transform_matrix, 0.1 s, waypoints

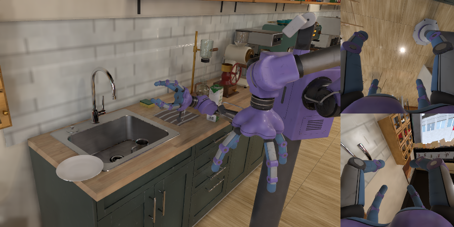R 581 -262 453, 95 4 31, -29 41 86, 99, tips 0 -59 179, 59 0 179, 0 59 179, -59 0 179. L 444 405 459, 0 0 -100, 0 -100 0, 195, tips 0 110 179, 110 0 179, 0 -110 179, -110 0 179. Camera 862 1010 904, -24 -89 -40, -97 24 5
right matrix: 0.095 -0.295 0.951 0.581 0.909 0.415 0.038 -0.262 -0.406 0.861 0.307 0.453; gripper: 0.099; thumb: 0.000 -0.059 0.179; index: 0.059 0.000 0.179; middle: 0.000 0.059 0.179; ring: -0.059 0.000 0.179
left matrix: 1.000 0.000 0.000 0.444 0.000 -1.000 0.000 0.405 0.000 0.000 -1.000 0.459; gripper: 0.195; thumb: 0.000 0.110 0.179; index: 0.110 0.000 0.179; middle: 0.000 -0.110 0.179; ring: -0.110 0.000 0.179

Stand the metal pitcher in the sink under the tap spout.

right matrix: 0.061 0.057 0.996 0.598 0.779 0.622 -0.084 -0.296 -0.625 0.781 -0.007 0.389; index: 0.060 0.000 0.179; middle: 0.000 0.060 0.179; ring: -0.060 0.000 0.179
left matrix: 1.000 0.000 0.000 0.444 0.000 -1.000 0.000 0.406 0.000 0.000 -1.000 0.459
